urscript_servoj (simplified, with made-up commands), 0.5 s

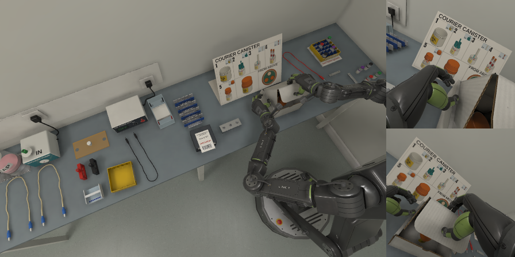R joints 72 12 -72 99 22 -95 73, 552 19 227, 26 -2 -97, 97 -2 26, 48, tips 15 15 125, 23 78 125, 7 78 126, -10 40 66, -21 39 59. L joints 38 42 -57 100 5 -38 127, 598 125 121, 46 -73 -50, -84 -54 2, 30, tips 17 -25 124, 23 -69 125, 6 -70 125, -10 -40 66, -22 -39 59. Torso joints 451. Base. Camera 174 678 1183, 36 -11 -93, -38 -92 -4
right: servoj([1.2501, 0.2176, -1.2630, 1.7337, 0.3851, -1.6581, 1.2741])
right: rq_move(129)
right: set_thumb([0.015, 0.015, 0.125])
right: set_index([0.023, 0.078, 0.125])
right: set_middle([0.007, 0.078, 0.126])
right: set_ring([-0.010, 0.040, 0.066])
right: set_little([-0.021, 0.039, 0.059])
left: servoj([0.6584, 0.7276, -0.9871, 1.7382, 0.0812, -0.6568, 2.2122])
left: rq_move(175)
left: set_thumb([0.017, -0.025, 0.124])
left: set_index([0.023, -0.069, 0.125])
left: set_middle([0.006, -0.070, 0.125])
left: set_ring([-0.010, -0.040, 0.066])
left: set_little([-0.022, -0.039, 0.059])
set_torso([0.451])
set_base([0.000, 0.000, 0.0000])

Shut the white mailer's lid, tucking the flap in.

right: servoj([1.1195, 0.2504, -1.4097, 1.7899, 0.0875, -1.5798, 1.4093])
right: rq_move(135)
right: set_thumb([0.015, 0.016, 0.124])
right: set_index([0.024, 0.077, 0.125])
right: set_ring([-0.010, 0.040, 0.065])
left: servoj([0.6568, 0.7237, -0.9892, 1.7316, 0.0763, -0.6562, 2.2105])
left: rq_move(171)
left: set_thumb([0.009, -0.023, 0.125])
left: set_little([-0.021, -0.039, 0.059])
